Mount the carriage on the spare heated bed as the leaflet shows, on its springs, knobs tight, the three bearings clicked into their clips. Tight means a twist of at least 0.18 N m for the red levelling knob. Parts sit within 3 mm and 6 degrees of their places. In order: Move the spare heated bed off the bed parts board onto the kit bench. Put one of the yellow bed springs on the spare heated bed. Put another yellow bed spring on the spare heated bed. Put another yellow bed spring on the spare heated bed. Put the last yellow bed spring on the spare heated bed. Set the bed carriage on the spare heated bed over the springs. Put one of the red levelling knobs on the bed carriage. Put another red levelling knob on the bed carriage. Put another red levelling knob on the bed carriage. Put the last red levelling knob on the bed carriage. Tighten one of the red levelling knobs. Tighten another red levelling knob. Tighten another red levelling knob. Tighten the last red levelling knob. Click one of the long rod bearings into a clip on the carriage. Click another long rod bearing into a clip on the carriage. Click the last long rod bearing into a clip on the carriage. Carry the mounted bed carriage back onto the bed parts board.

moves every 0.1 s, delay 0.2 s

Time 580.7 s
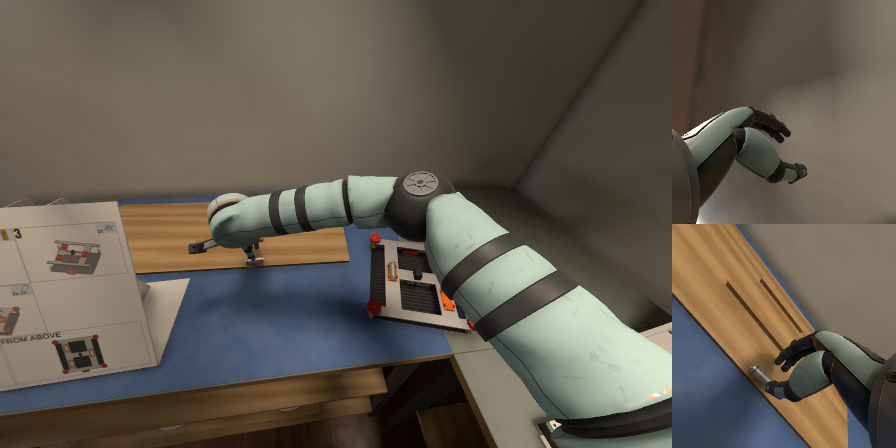C542 R456607343501600499479501598024t513521605i520558605m506557605e534542308 L385508322462557573527582449043t513489604i520433606m505433605e377522213 E488530

hold
hold
hold
hold
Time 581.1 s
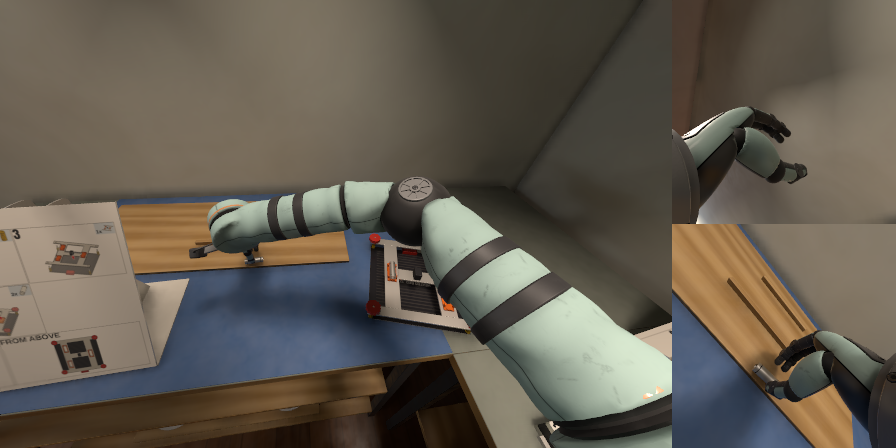C542 R456609343501600500479500598024t513521605i520558605m506557605e532544307 L385508322462557573526582449043t513489604i520433606m505433605e376522212 E488530

R503499499
hold
R502498499
hold
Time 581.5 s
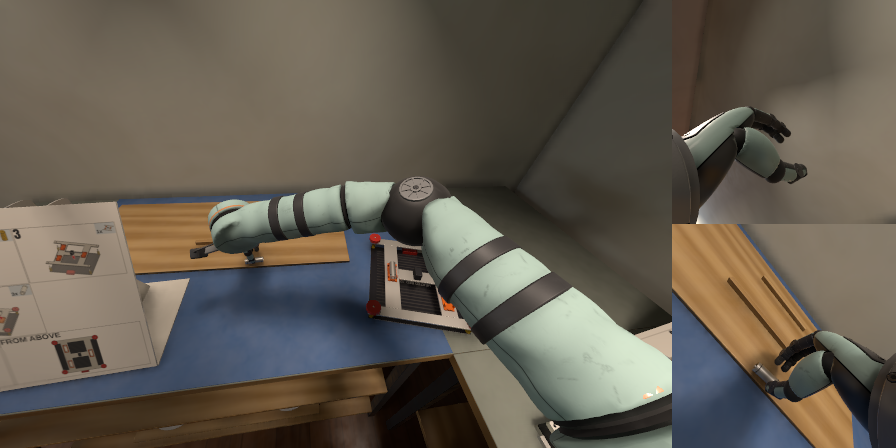C542 R456609343501600500479500598024t513521605i520558605m506557605e533544307 L385508322462557573526582449043t513489604i520433606m505433605e376522212 E488530

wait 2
R500504500
R500510500
R500512500
R500511499
